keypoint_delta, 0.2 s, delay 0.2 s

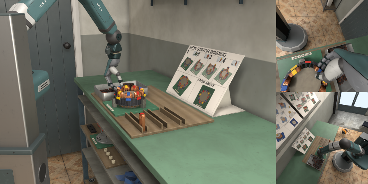R -96 357 1272, 50 80 -34, -66 60 45, 19, tips 15 30 125, 24 64 125, 7 64 124. Base. Camera 462, 0 29 96, 100 1 0

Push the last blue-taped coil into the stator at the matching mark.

R498501501505495496497503502t500497499i500504500m500503501 B500500500
